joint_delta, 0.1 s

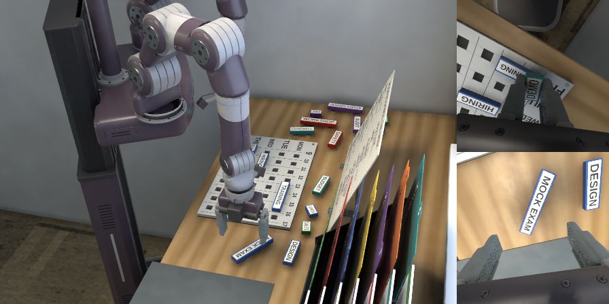R joints 56 34 39 108 13 -1 50, 217 -423 78, 0 0 -100, 87 -49 0, 94. L joints -38 40 36 114 4 -10 28, 259 35 55, 0 1 -100, 10 99 1, 24. Torso joints 816. Base. Camera 115 -1491 1106, 6 81 -59, 99 -14 -8

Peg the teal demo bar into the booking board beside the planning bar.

R500500500500500501500500 L419499502471475526850476
